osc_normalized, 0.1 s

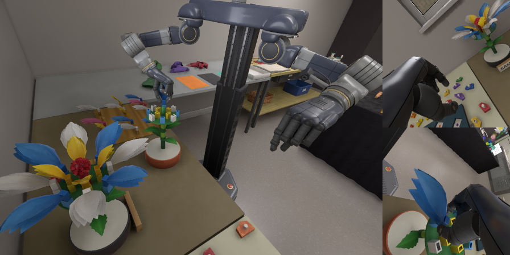R 386 -105 261, 20 17 -97, -63 77 1, 8, tips 14 32 124, 15 64 125, 7 45 63, -10 43 56, -22 41 51. L 523 378 366, 31 -15 -94, -84 41 -35, 19, tips 15 -23 125, 15 -71 126, 7 -44 74, -10 -40 66, -21 -39 59. Base. Camera 925 376 625, -70 -43 -57, -57 82 9

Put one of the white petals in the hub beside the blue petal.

[0.008, 0.006, 0.033, 0.000, 0.000, 0.000, 0.81, 0.000, 0.000, 0.000, 0.000, 0.000, 0.000, 0.000, -0.007, 0.009, 0.000, -0.002, 0.012, 0.000, -0.003, 0.009, 0.000, 0.000, 0.000, 0.000, 0.000, 0.000, 0.61, 0.000, 0.000, 0.000, 0.000, 0.000, 0.000, 0.000, 0.000, 0.000, 0.000, 0.000, 0.000, 0.000, 0.000, 0.000, 0.000, 0.000, 0.000]
